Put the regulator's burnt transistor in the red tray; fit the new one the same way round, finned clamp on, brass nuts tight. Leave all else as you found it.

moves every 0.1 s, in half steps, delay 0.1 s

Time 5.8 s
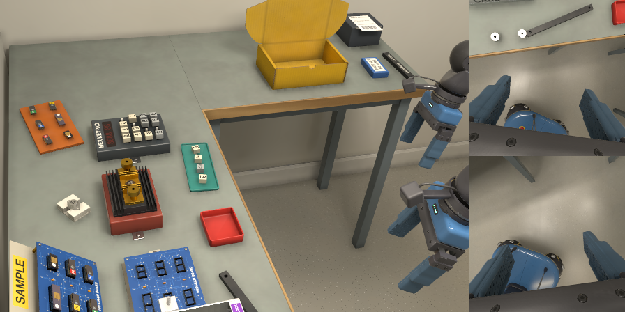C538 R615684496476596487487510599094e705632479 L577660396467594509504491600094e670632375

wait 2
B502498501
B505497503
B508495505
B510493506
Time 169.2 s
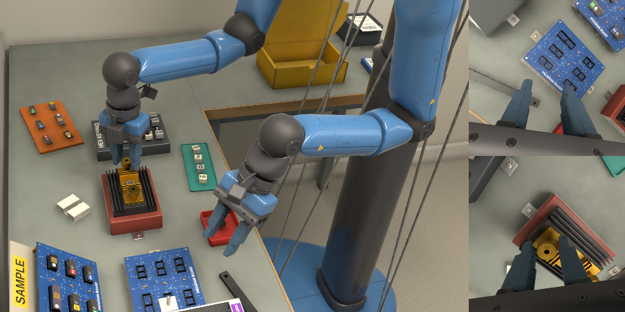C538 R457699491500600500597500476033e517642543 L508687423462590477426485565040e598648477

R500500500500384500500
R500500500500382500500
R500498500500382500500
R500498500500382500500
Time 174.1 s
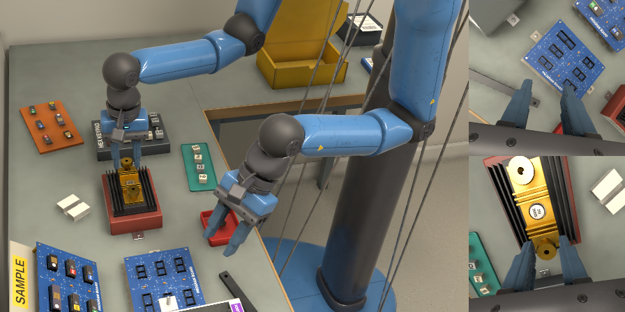C538 R457699491500600500405500468033e517642543 L508686423462590477426485565040e598648477

R500498500500382500500
R500500500500382500500
R500500500500382500500
R500500500500382500500
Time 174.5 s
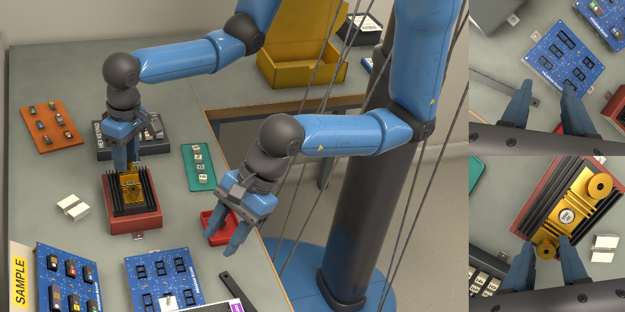C538 R457699491500600500465500406033e517642543 L508687423462590477426485565040e598648477

R502500501500382500500
R502500501500384500500
R500498500500382500500
R500498500500382500500
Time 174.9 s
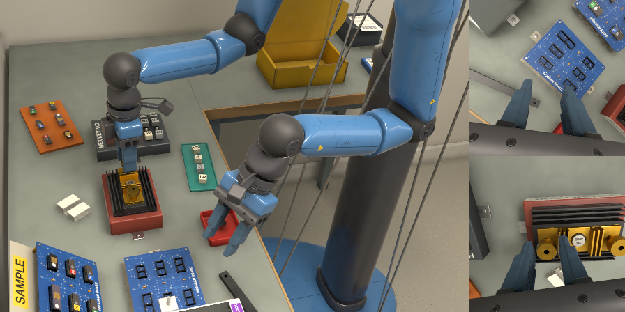C538 R457699491500600500552500414033e517642543 L508686423462590477426485565040e598648477

R500500500500382500500
R500500500500382500500
R500500500500384500500
R500500500500382500500
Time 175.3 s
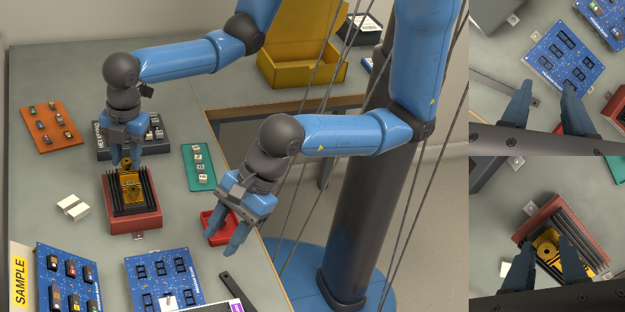C538 R457699491500600500599500487033e517642543 L508687423462590477426485565040e598648477

R500500500500382500500
R500498500500382500500
R500498500500382500500
R500500500499382502500
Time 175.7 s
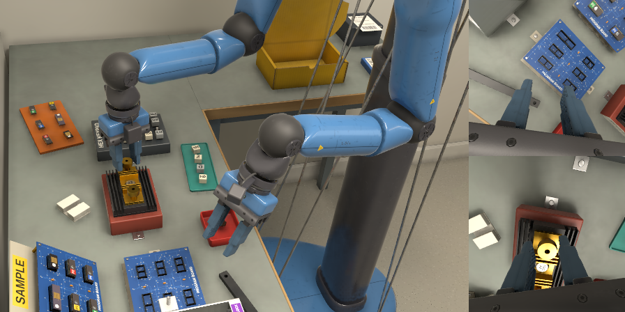C538 R457699491501600500572500570033e517642543 L508687423462590477426485565040e598648477

R502500501499384502500
R502500501500382500500
R500500500500382500500
R500500500500398500479
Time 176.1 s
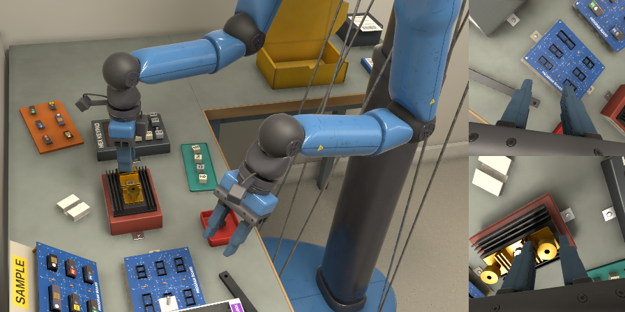C538 R457699491500600500490500600033e517642543 L508686423462590477426485565040e598648477

R500500500500442500500
hold
R500498500
hold
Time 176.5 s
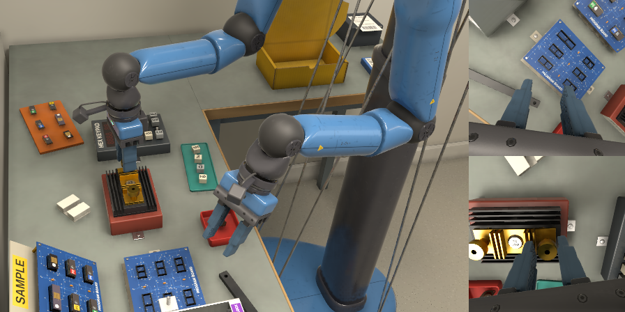C538 R457699491500600500455500589025e517642543 L508687423462590477426485565040e598648477

R500498500500500500500
R500498500500514500500
R500498500500560500500
R500498500500600500500
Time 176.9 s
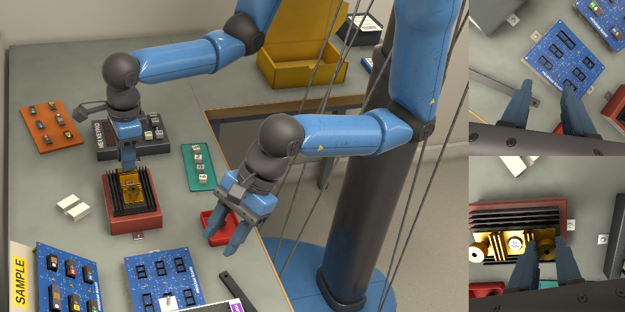C538 R457699491500600500465500594024e517642543 L508687423462590477426485565040e598648477

R500498500500614500500
R500498500500618500500
R500498500500618500500
R500498500500618500500
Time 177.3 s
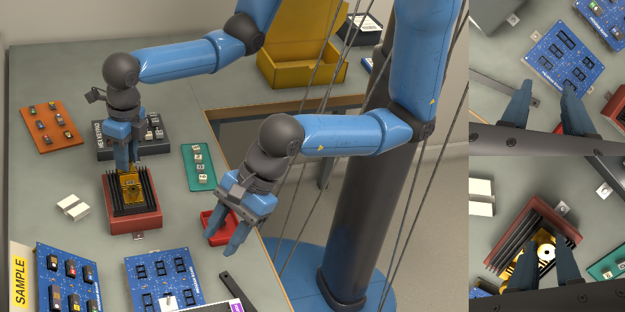C538 R457700491500600500549500587024e517642543 L508686423462590477426485565040e598648477

R500498500500618500500
R501498498500618500500
R501498498500618500500
R501498498500618500500
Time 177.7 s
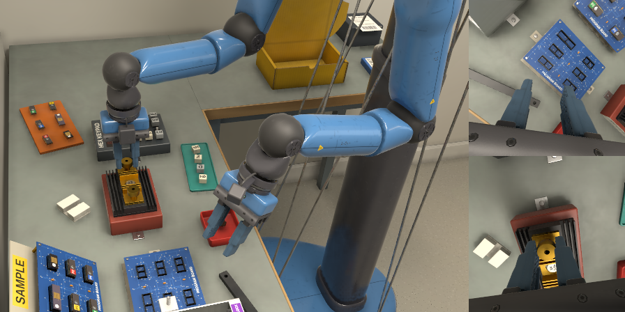C538 R457700491500600500599500516024e517642543 L508686423462590477426485565040e598648477

R500498500500618500500
R500498500500618500500
R498498499500618500500
R498498499500618500500
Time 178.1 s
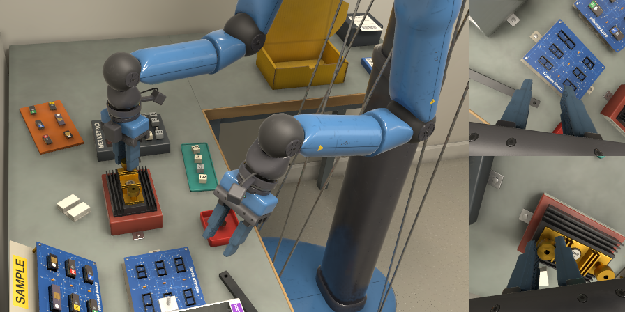C538 R457700491500600500574500433024e518642543 L508687423462590477426485565040e598648477

R498498499500618500500
R498498499500616500500
R498498499500618500500
R498498499500618500500
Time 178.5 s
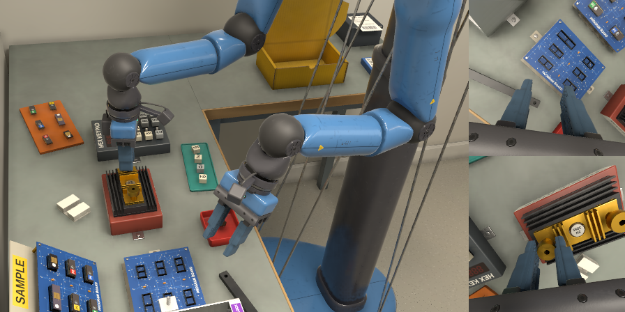C538 R457700491500600500494500400024e517642543 L508686423462590477426485565040e598648477

R498498499500618500500
R498498499500618500500
R500498500500618500500
R500498500500618500500
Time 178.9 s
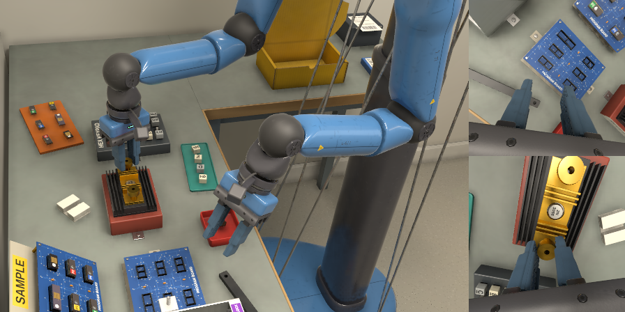C538 R457700491500600500418500442024e517642543 L508686423462590477426485565040e598648477

R500498500500618500500
R500498500500602500500
R500498500500558500500
R500498500500518500500
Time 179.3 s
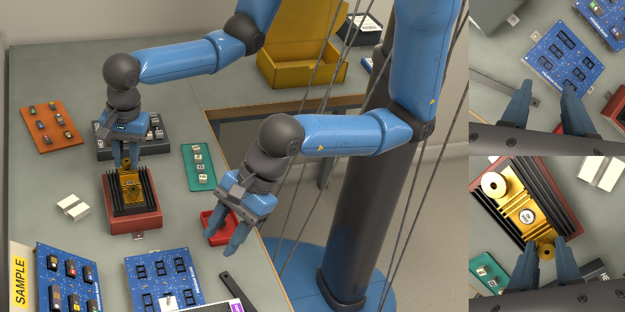C538 R457700491500600500401500517024e517642543 L508687423462590477426485565040e598648477

hold
hold
R500498500500500500510
R500498500500500500509
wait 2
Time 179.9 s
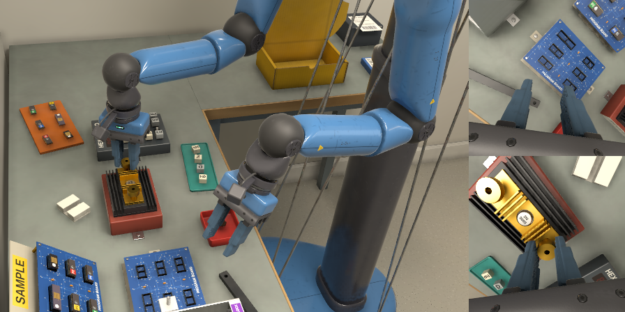C538 R457700491500600500402500521025e517642543 L508687423462590477426485565040e598648477

hold
hold
R500500500500486500500
R500500500500440500500
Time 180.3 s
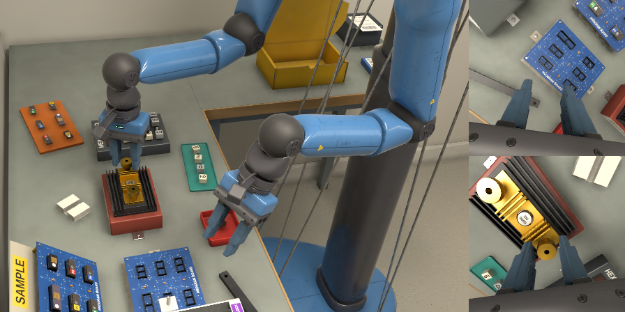C538 R457699491500600500402500519033e517642543 L508687423462590477426485565040e598648477

R500500500500400500500
R502500501500386500500
R502500501500382500500
R500500500500382500500
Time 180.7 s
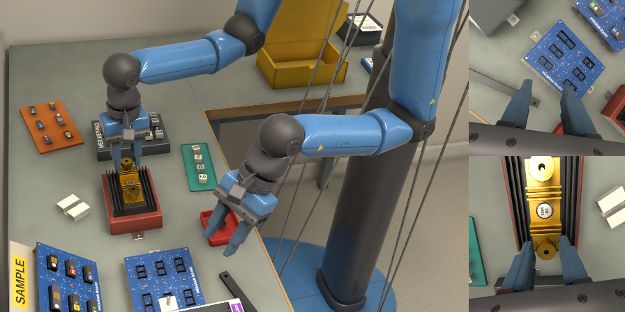C538 R457700491500600500414500448033e517642543 L508687423462590477426485565040e598648477

R500500500500382500500
R500500500500382500500
R500498500500384500500
R500498500500384500500
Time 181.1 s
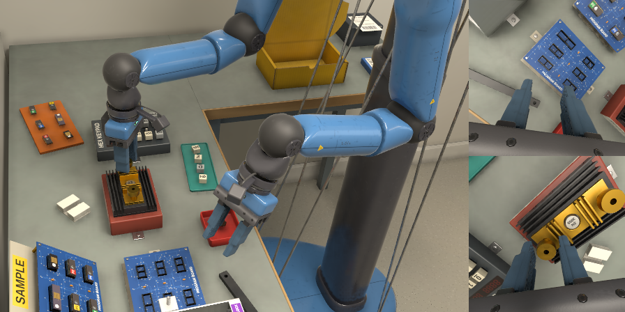C538 R457700491500600500487500401033e517642543 L508687423462590477426485565040e598648477

R500500500500382500500
R500500500500382500500
R500500500500382500500
R500500500500382500500
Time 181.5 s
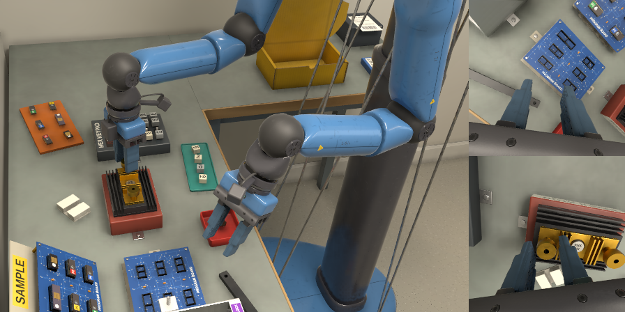C538 R457700491500600500569500428033e517642543 L508687423462590477426485565040e598648477

R500498500500382500500
R500498500500382500500
R502500501500382500500
R502500501500382500500
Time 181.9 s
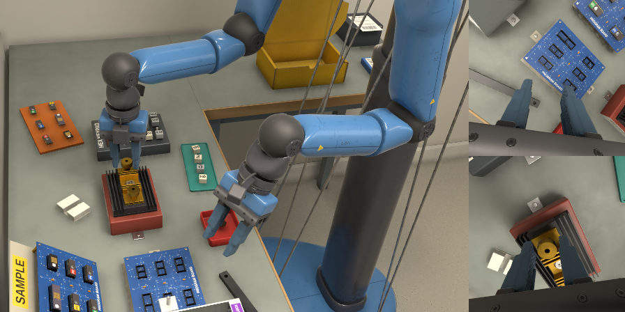C538 R457700491500600500600500510033e517642543 L508687423462590477426485565040e598648477

R500500500500382500500
R500500500499382502500
R500500500499384502500
R500498500500382500500
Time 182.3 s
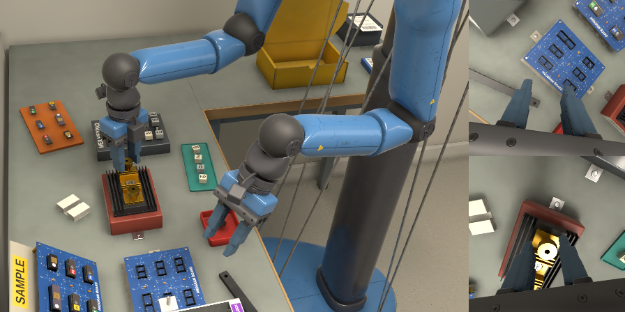C538 R457700491500600500555500584033e517642543 L508687423462590477426485565040e598648477

R500498500500382500500
R500500500500382500500
R500500500500398500479
R500500500500442500500
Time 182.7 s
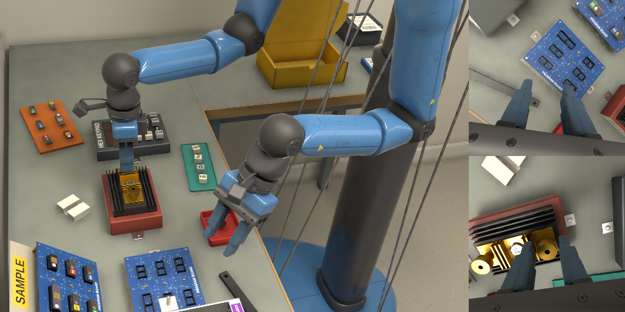C538 R457700491500600500470500595033e517642543 L508687423462590477426485565040e598648477

hold
hold
hold
hold
R500498500500514500500
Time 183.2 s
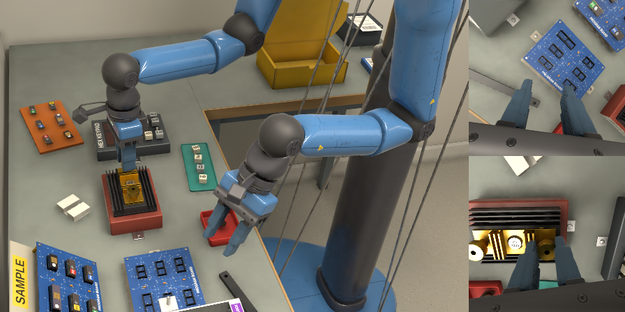C538 R457700491500600500455500589024e517642543 L508686423462590477426485565040e598648477

R500500500500560500500
R500500500500600500500
R500500500500614500500
R500500500500618500500
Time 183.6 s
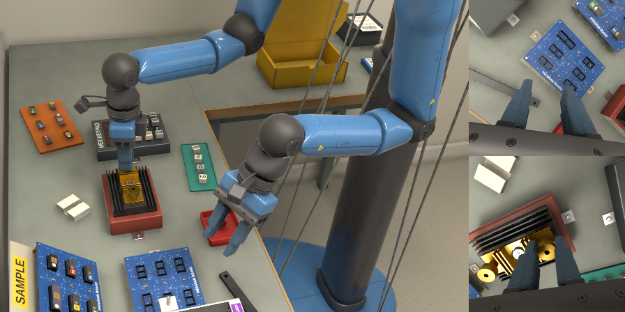C538 R457700491500600500506500600024e517642543 L508686423462590477426485565040e598648477

R501500498500618500500
R501500498500618500500
R501500498500618500500
R501500498500618500500
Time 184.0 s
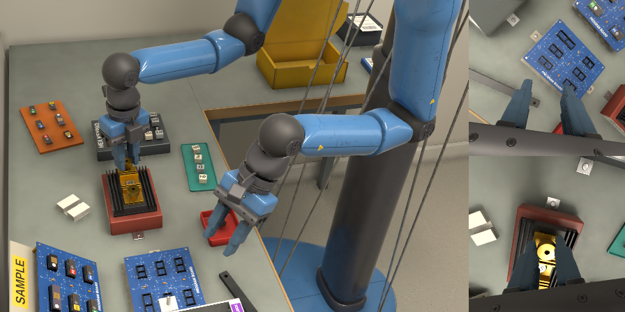C538 R457700491500600500582500557024e517642543 L508686423462589477426485565040e598648477

R501500498500616500500
R501500498500618500500
R499500497500618500500
R499500497500618500500
